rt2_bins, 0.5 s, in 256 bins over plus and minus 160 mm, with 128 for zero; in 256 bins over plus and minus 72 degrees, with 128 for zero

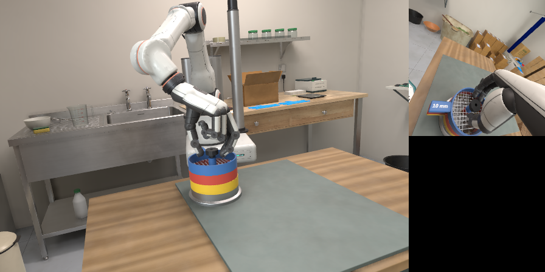R 560 -24 143, 1 0 -100, 19 98 0, 43, tips 21 34 177, 33 99 178, 9 99 178, -14 57 94, -30 55 84. Base. Camera 1316 -67 379, -97 3 -25, 6 99 -8

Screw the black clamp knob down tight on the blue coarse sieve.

0 129 128 128 128 128 179 175 128 128 128 128 128 128 128 128 128 128 128 128 128 128 128 128 128 128
